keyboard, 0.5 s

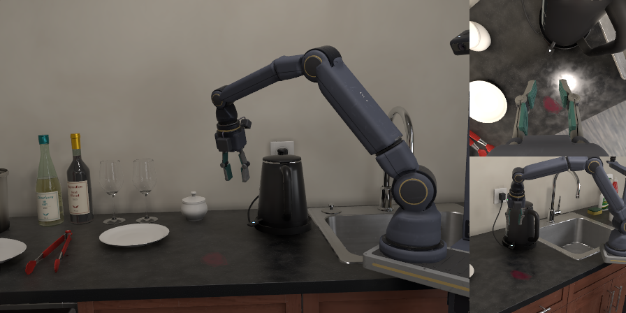R -1 243 1239, 12 96 23, 88 0 -48, 42. Camera 434, 0 15 99, 100 3 0

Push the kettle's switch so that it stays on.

> a3 r8 s5 z54
